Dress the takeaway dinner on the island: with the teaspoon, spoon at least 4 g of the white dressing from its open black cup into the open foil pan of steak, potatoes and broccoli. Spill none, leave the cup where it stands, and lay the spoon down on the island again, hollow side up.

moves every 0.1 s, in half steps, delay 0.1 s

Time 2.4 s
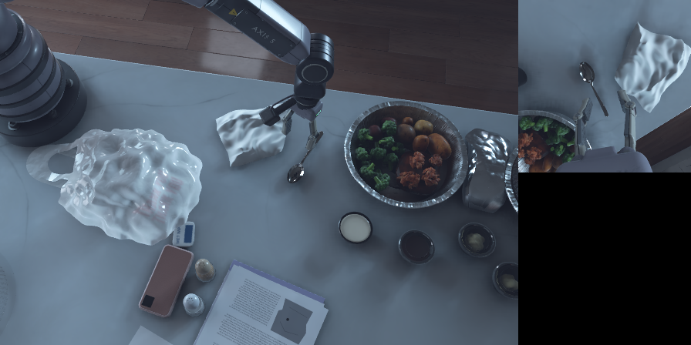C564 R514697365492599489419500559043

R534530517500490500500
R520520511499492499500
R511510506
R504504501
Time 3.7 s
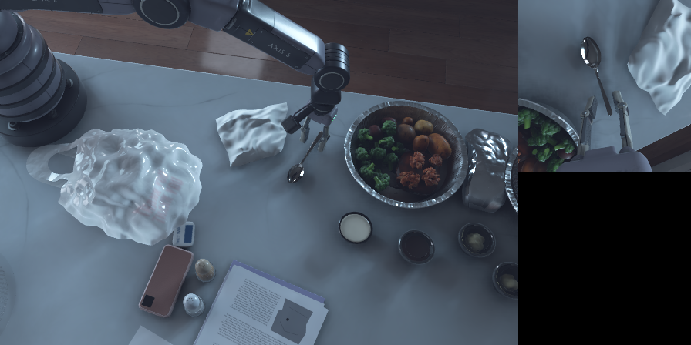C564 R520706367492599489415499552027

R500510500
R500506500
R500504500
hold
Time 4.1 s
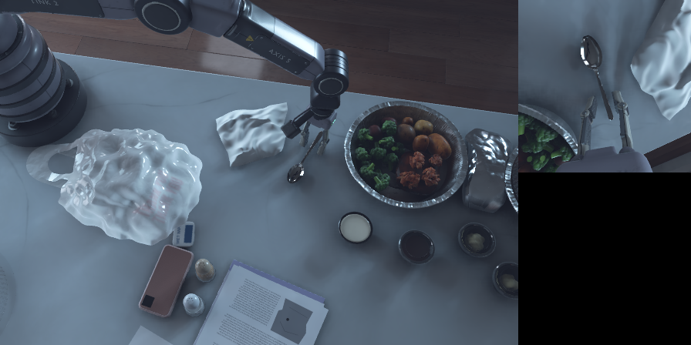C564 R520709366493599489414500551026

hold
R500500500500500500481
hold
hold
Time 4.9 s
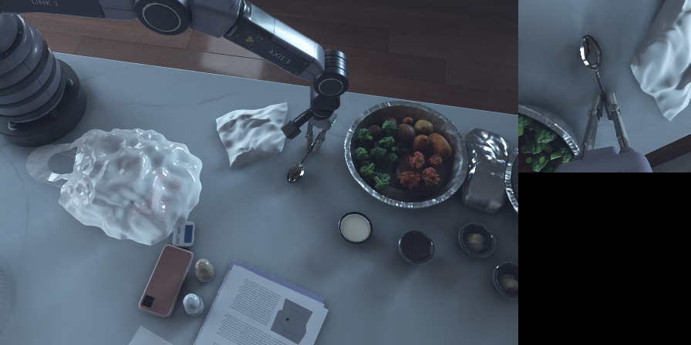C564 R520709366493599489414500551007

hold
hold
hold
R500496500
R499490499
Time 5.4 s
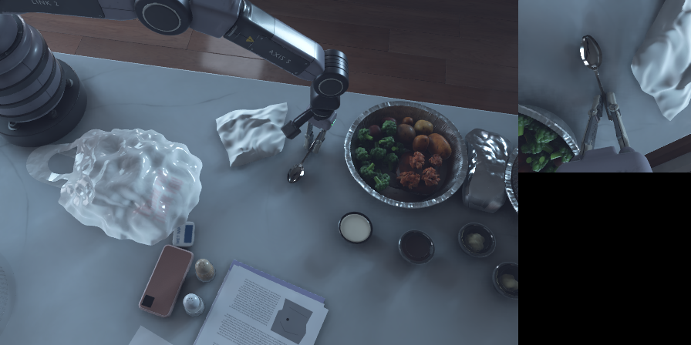C564 R520709366493599489414500551007

R497478494500496500500
R491466489500488500500
R483462477500476500500
R477466466500466500500
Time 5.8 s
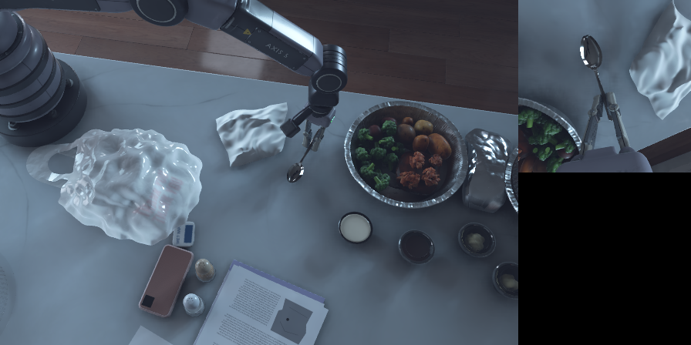C564 R519704365493599488411500546007

R471486461500460500500
R470506459500460500500
R476526470500470500500
R484534479500480500500
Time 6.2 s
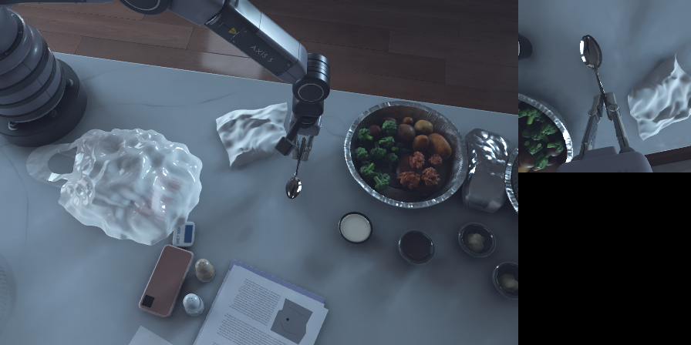C564 R513702357497599487402500519007

R493532490500488500500
R496524496
R499516499
R500510500
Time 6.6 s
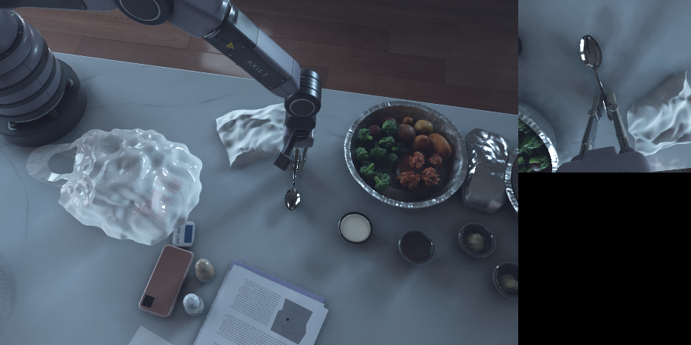C564 R511708355498599487401500512007

hold
R500500500
hold
hold
R500500500500500500523
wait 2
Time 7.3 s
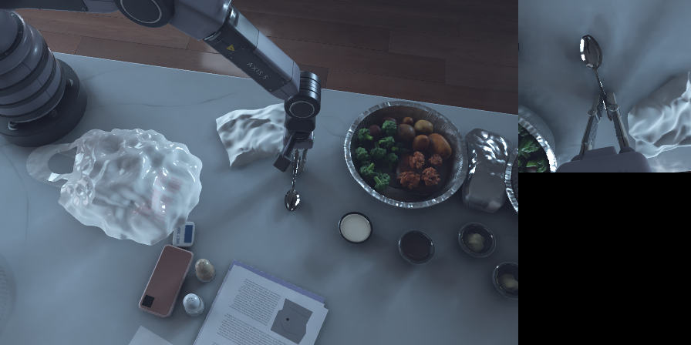C564 R511709355498599486401500512010

hold
hold
hold
R500498500496500501500
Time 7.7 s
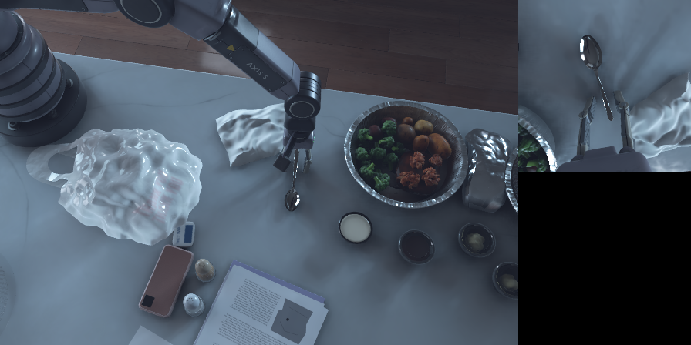C564 R511709355498599486401500512030

R500496500490500501500
R500494503479500502500
R500492506466500503500
R500494506458500506500
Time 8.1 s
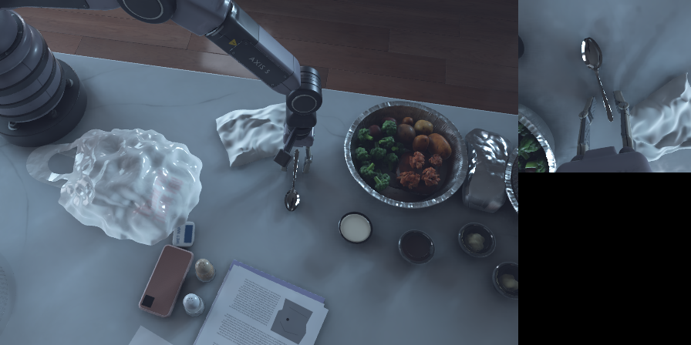C564 R511709355497598479401500512030

R500498506455500506500
R503498506453498505500
R503500506453498505500
R501500504460500503500
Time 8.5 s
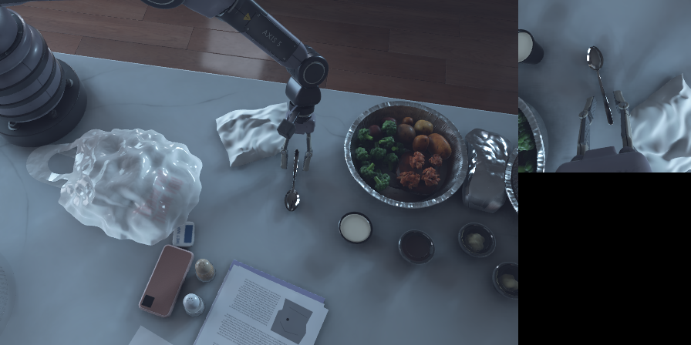C564 R511708356493586449401499512030

R500500503473500502500
R500498503484500502500
hold
hold
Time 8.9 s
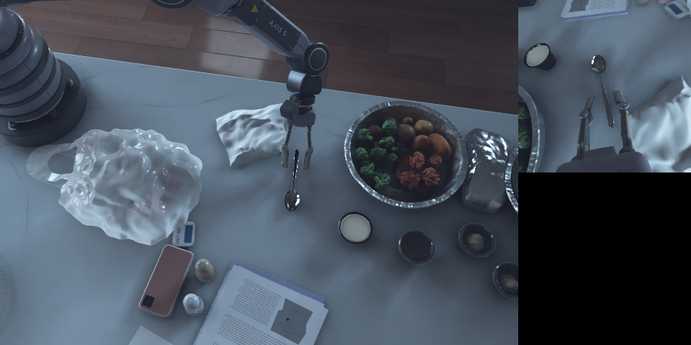C564 R512707357492573432401500512030

R499502499500500500500
hold
hold
hold
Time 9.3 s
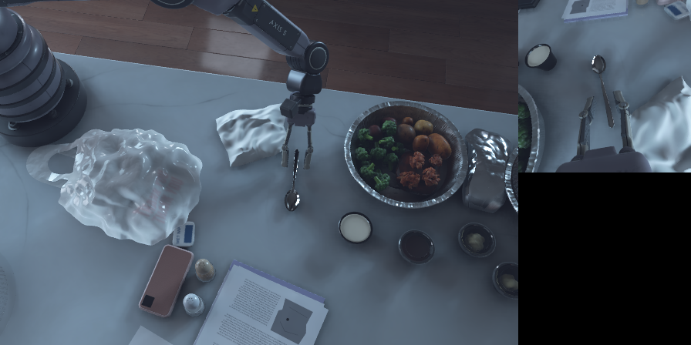C564 R512708357491572431401500512030

R500502500500500500497
R500506500
R500508500
R500510500
R500508500
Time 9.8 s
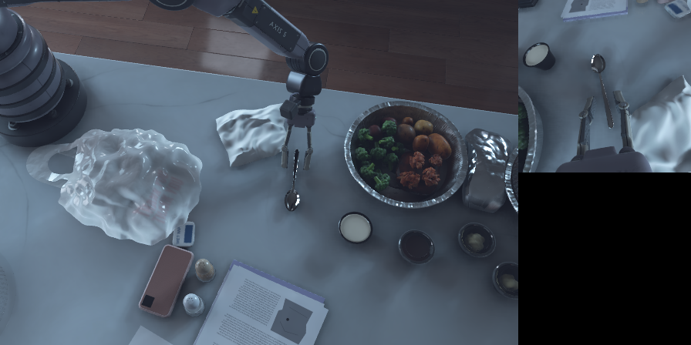C564 R512709357491572431401500512030

R500506500
hold
hold
R500500500500500500480
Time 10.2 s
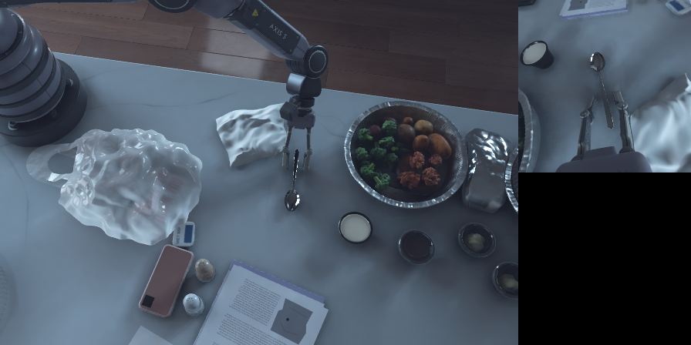C564 R512710357491572431401500512027

hold
hold
hold
hold
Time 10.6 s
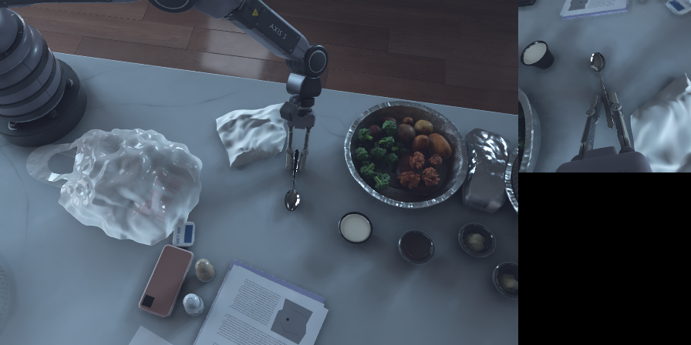C564 R512710357492572431401500512008

hold
R500502500500500500497
hold
hold
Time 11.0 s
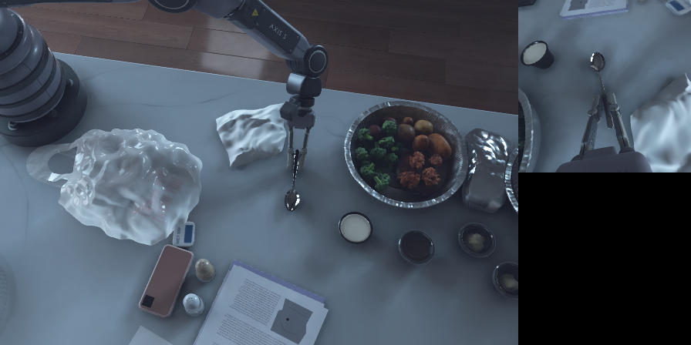C564 R512710357492572431401500512007

hold
hold
R500496500
R501490499
R508478491500494500500
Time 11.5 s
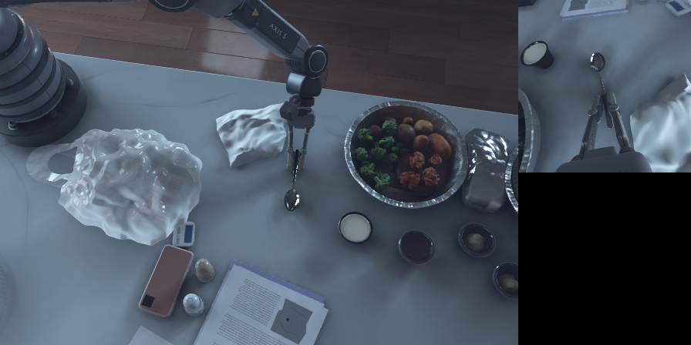C564 R512709357492572431401500512007

R515466484501488501500
R530452470507476501500
R542448457514468500500
R551450449524462501500
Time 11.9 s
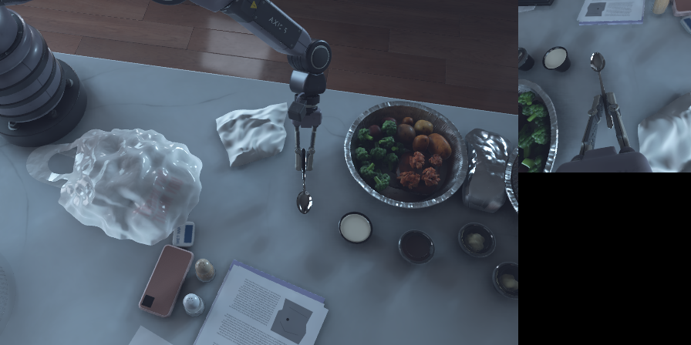C564 R516701352500574433400499499007

R553458449530458504500
R552468450528458505500
R544480459524464507500
R528494472516476504500
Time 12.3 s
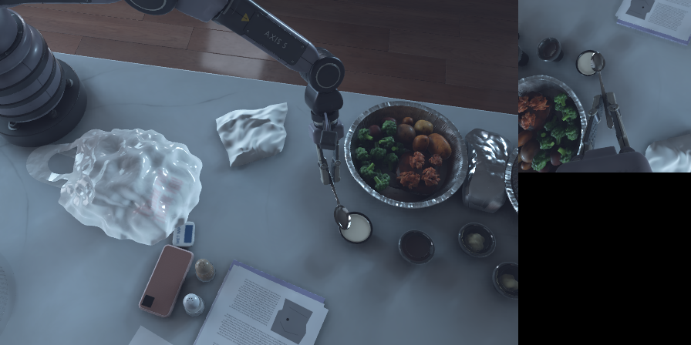C564 R527693341515586451404499470007

R518500482509486503500
R507504493504492501500
R501502499
hold
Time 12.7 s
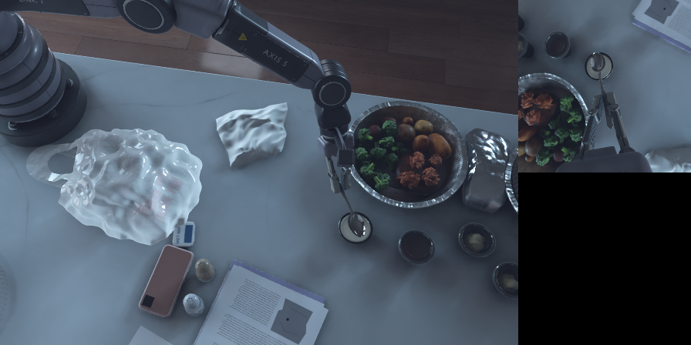C564 R530693338517589458408500461007

hold
R501500499503500503500
R501502499509500506500
R501504499513500507500
R501506499516498507500
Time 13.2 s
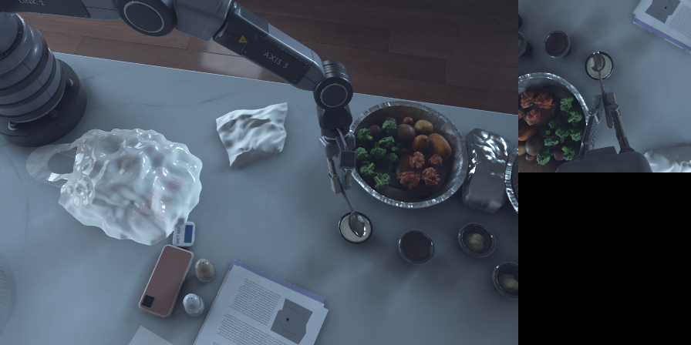C564 R530693338516591461408499461007

R501506499513498504500
R501506499
R500506500501500501500
R500506500
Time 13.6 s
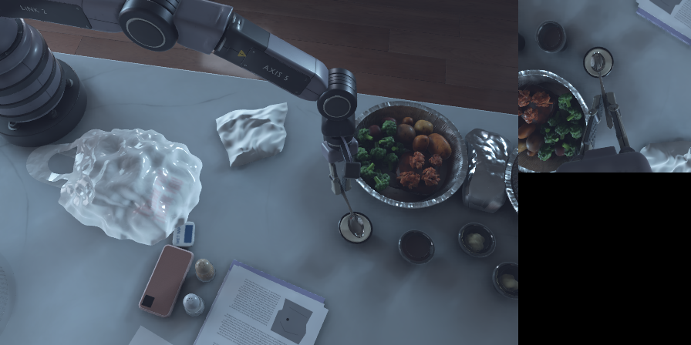C564 R531694337513594469408500460007

R500506500
R500506500
R500506500
R500506500
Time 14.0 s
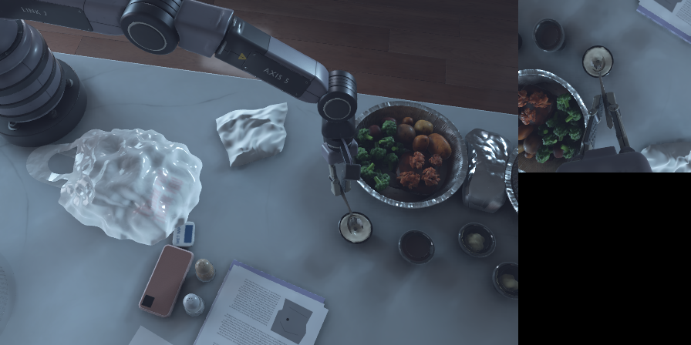C564 R531696337513594469408499460007

R500504500
R500504500499500499500
R499506501494500497500
R499508504486500494500
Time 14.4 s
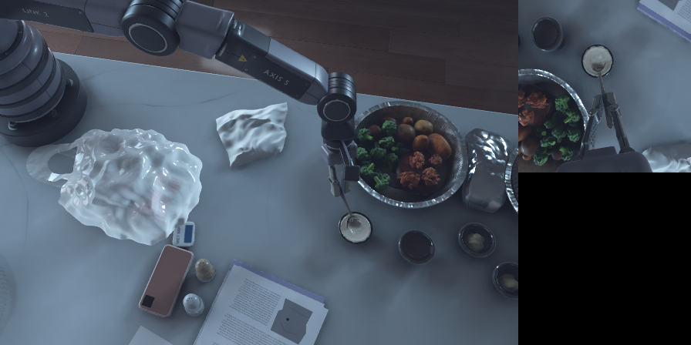C564 R530697337513594469408499460007

R497512506479500490500
R496516507474500489500
R497514506472500489500
R497514506472500489500
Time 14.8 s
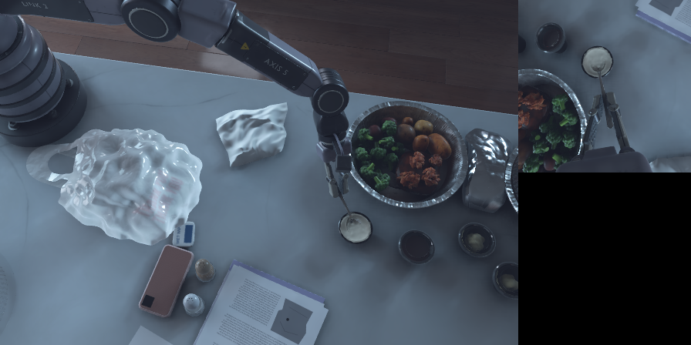C564 R530699338518588456408499460007

R499510507474500489500
R500506503477500489500
R500496503
R500488500494500497500
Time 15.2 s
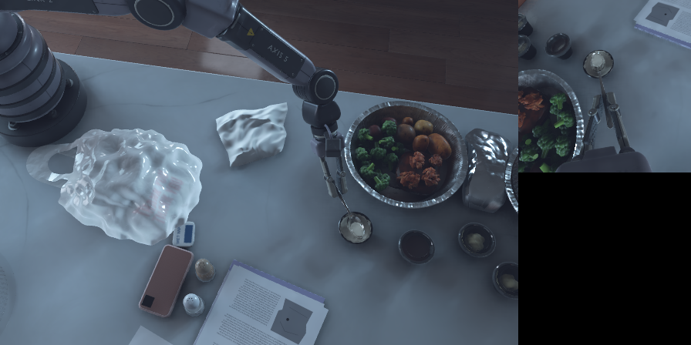C564 R530701340525576440408499460007

R500486500
R500488500
R500490500
R500494500
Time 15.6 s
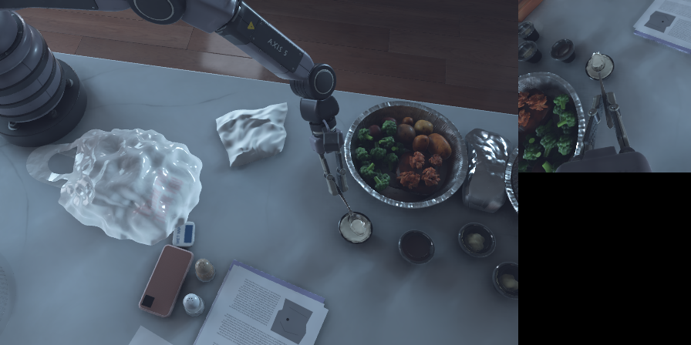C564 R530699340526574438408499460007

hold
hold
hold
hold
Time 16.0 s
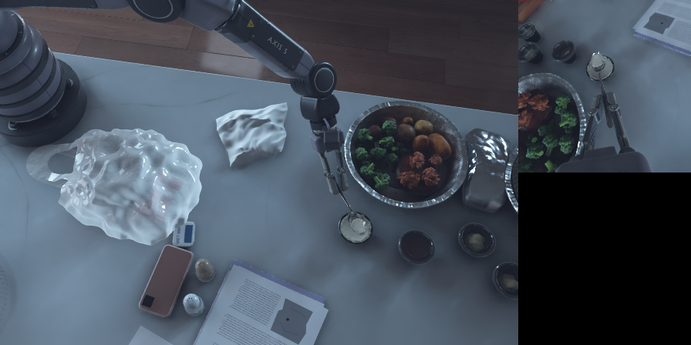C564 R530698340526574438408499460007

hold
hold
R501496501
R504494507500498500500
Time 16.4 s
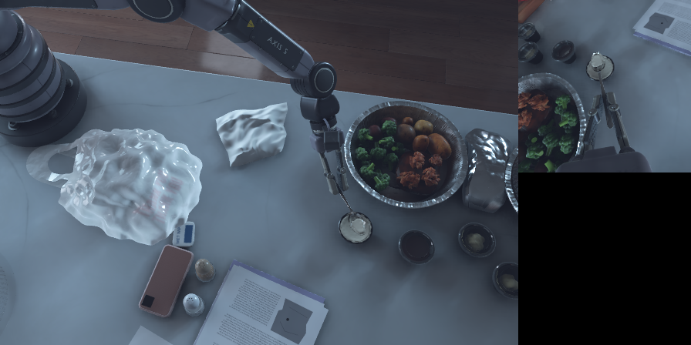C564 R530698340526574438408499460007

R510490515500496500500
R513486521500496500500
R520484528500494500500
R526484537500492500500
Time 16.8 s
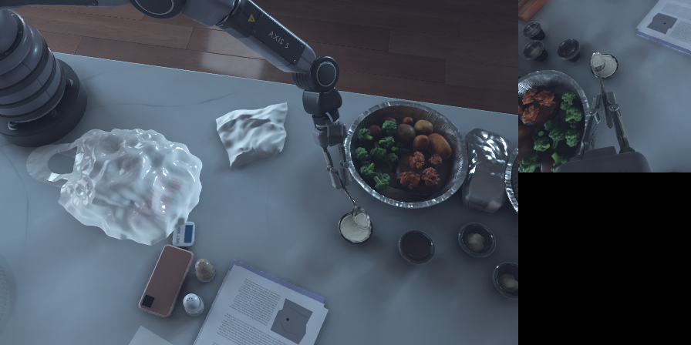C564 R531696342527574439409499459007

R529488542500492500500
R530490546500490500500
R530492546503490500500
R530492544506490500500
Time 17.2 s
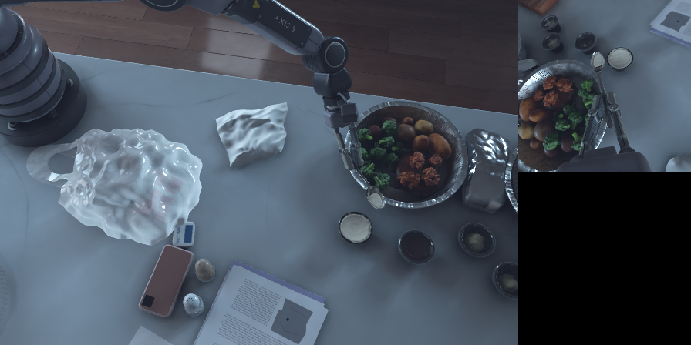C564 R537694351530574441412499453007

R523492534511492497500
R516490524517492494500
R510488513524492493500
R506484506531494491500
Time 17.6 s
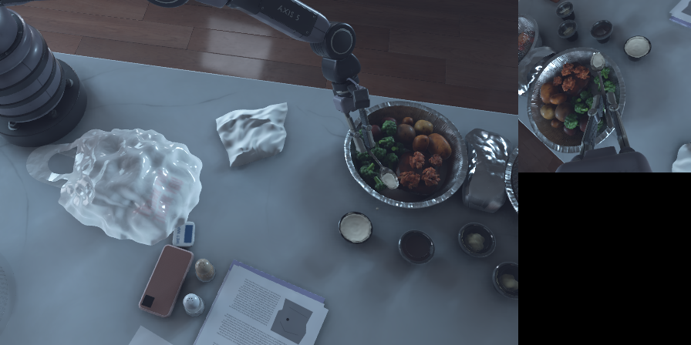C564 R542692359536578449415504447007

R501484499535496493500
R500484497535498493500
R500484494535500493500
R501484496535500493500
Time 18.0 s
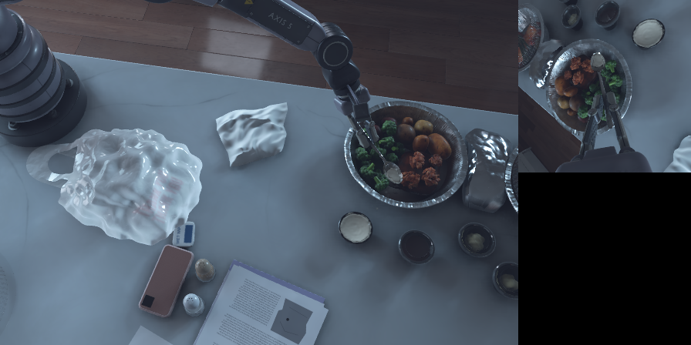C564 R543688359542586470418522448007

R503484494537500494500
R503486494537502494500
R506486494538504496500
R506484494538506496500
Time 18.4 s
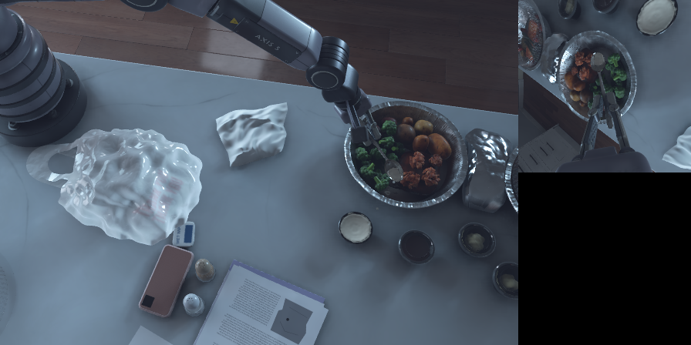C564 R544685358547588493419539457007

R506486494537506497500
R506488494535506498500
R506490494531506500500
R506490494525506500500
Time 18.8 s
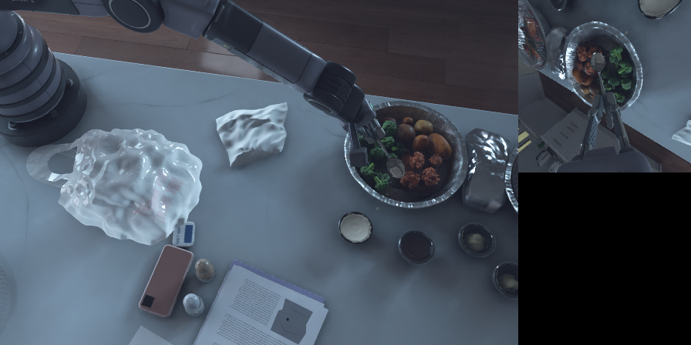C564 R545682356549586514419551473007

R504494496518506501500
R503496497511504500500
R501500499506502500500
hold
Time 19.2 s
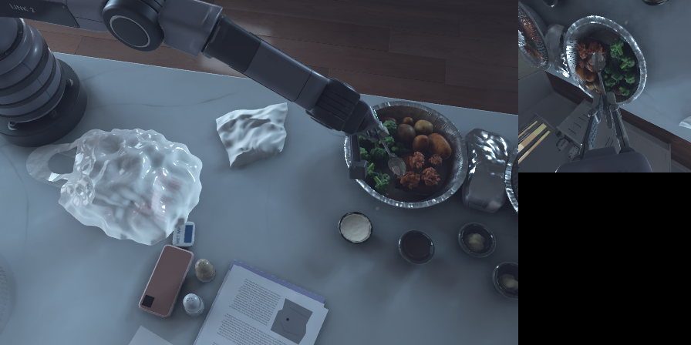C564 R546681355550583524418554483007

hold
hold
hold
hold
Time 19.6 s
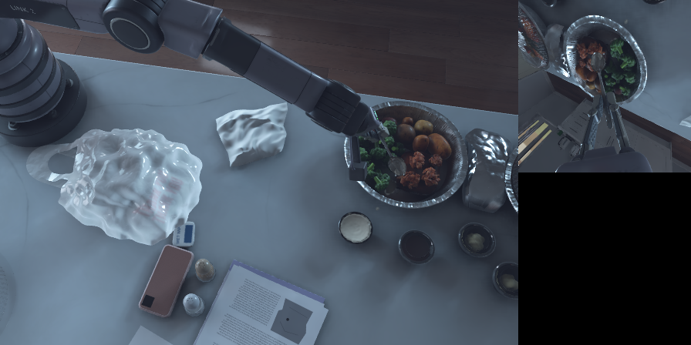C564 R546681355550583525418554484007

hold
hold
hold
hold
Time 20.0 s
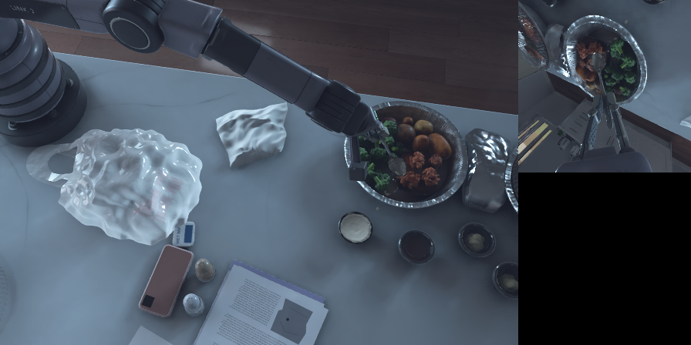C564 R546681355550583525418554484007

hold
hold
hold
hold
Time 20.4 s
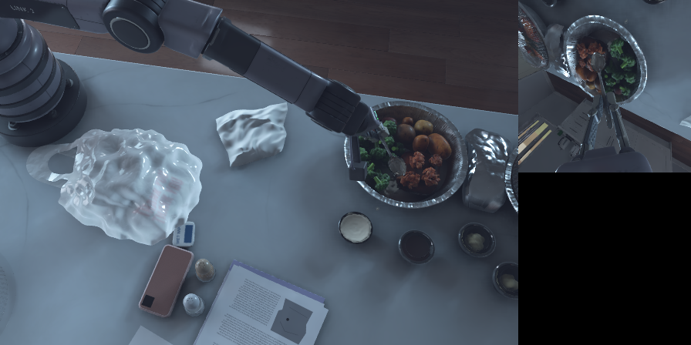C564 R546681355550583525418554484007

hold
hold
R500500500499500501500
R497500500496498501500
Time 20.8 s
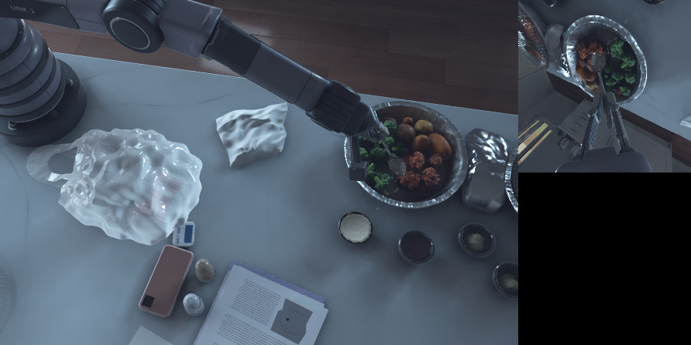C564 R546681355550583525418554484007

R497502500489496503500
R496504499479492504500
R494506500472488506500
R492506500468486510500
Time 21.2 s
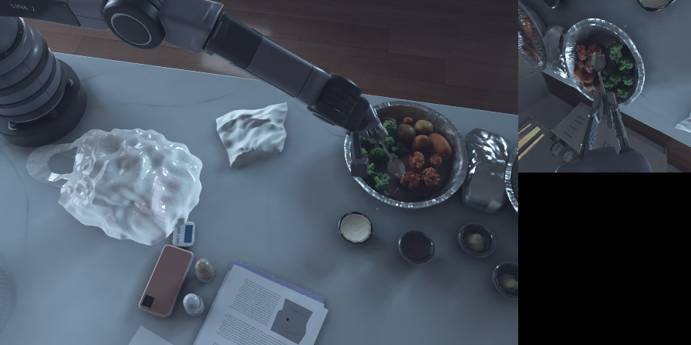C564 R545681355547586519417551477007

R492508500465488513500
R490508496463490512500
R489508492465494513500
R480510477466500517500
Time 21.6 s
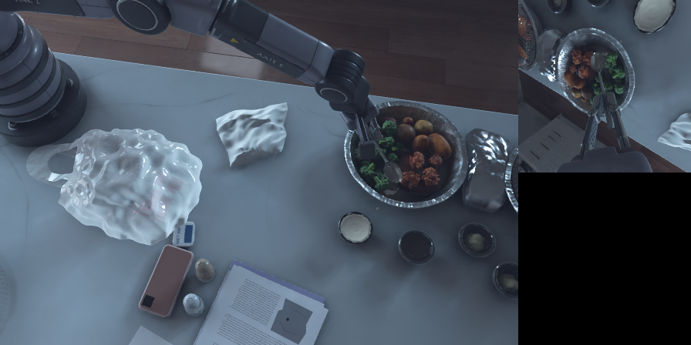C564 R543683355539592501416536459007

R472514463469506520500
R464516451470510521500
R464518445473512521500
R470522451480510517500
